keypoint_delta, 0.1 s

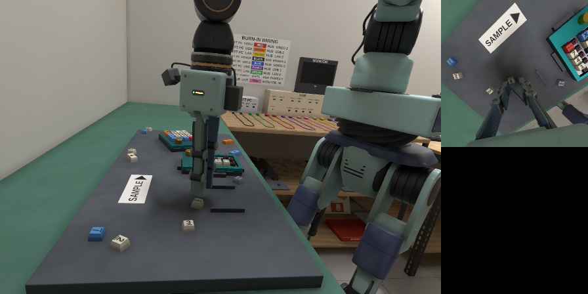R -14 185 406, 0 100 0, 29 0 96, 26. Camera 253, 3 29 96, 100 -10 0

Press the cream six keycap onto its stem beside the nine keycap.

R500501494500500498497501499
